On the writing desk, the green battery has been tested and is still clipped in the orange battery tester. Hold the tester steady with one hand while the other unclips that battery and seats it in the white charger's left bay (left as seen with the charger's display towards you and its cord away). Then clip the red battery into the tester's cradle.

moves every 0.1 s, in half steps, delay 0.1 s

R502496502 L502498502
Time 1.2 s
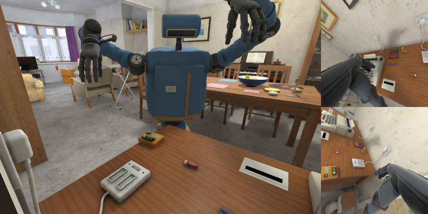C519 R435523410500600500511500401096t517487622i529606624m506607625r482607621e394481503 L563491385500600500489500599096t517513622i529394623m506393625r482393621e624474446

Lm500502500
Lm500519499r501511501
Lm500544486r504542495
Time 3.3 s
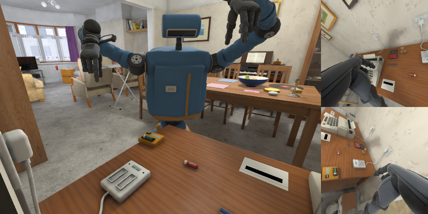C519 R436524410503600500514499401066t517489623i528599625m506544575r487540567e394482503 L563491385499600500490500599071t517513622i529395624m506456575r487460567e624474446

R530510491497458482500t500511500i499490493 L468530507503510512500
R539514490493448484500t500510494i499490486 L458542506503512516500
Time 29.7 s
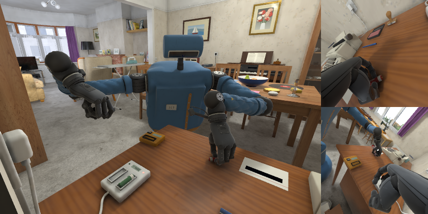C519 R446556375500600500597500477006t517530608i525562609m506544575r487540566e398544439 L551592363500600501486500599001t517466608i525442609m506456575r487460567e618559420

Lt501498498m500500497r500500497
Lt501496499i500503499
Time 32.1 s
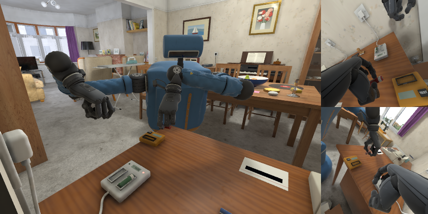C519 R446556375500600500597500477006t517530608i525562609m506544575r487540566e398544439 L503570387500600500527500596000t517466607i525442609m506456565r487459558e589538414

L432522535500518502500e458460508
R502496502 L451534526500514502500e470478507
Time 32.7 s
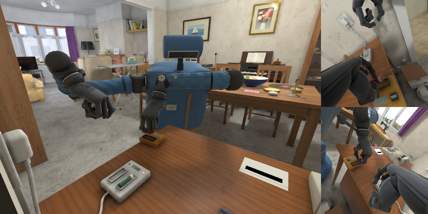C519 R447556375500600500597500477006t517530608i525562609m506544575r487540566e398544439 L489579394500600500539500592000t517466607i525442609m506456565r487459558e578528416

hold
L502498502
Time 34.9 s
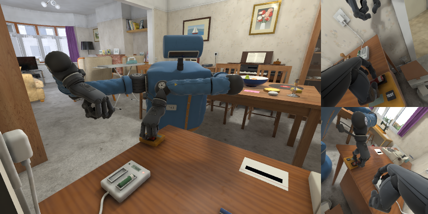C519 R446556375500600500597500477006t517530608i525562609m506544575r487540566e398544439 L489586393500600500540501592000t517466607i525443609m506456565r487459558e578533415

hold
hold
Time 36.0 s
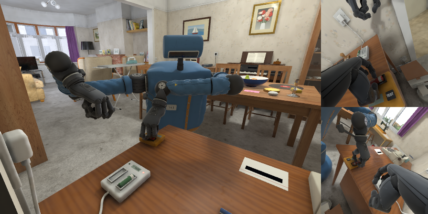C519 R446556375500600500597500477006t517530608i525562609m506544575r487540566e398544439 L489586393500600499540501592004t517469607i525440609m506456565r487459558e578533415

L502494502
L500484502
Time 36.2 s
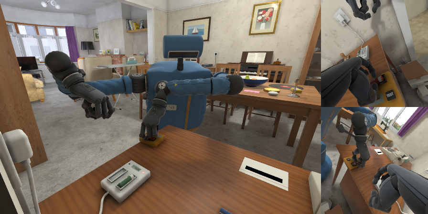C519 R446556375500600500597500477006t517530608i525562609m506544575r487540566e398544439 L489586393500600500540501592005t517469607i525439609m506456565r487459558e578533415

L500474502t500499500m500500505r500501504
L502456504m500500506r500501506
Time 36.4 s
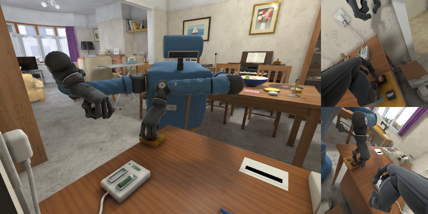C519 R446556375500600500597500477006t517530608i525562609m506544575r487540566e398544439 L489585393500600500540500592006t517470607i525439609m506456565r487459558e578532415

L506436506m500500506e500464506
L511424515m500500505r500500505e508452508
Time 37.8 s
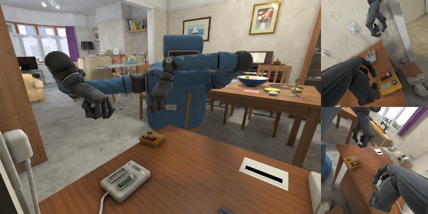C519 R446556375500600500597500477006t517530608i525562609m506544575r487540566e398543439 L497561405500600499540501592005t517469607i525439609m506457575r487460566e586510421

hold
hold
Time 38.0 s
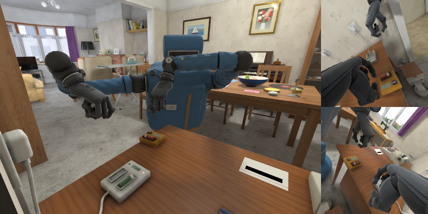C519 R446556375500600500597500477006t517530608i525562609m506544575r487540566e398543439 L497561405500600499540501592005t517469607i525439609m506457575r487460566e586510421

hold
hold
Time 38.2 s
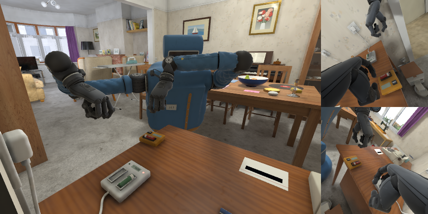C519 R446556375500600500597500477006t517530608i525562609m506544575r487540566e398543439 L497561405500600499540501592005t517469607i525439609m506457575r487460566e586510421

done
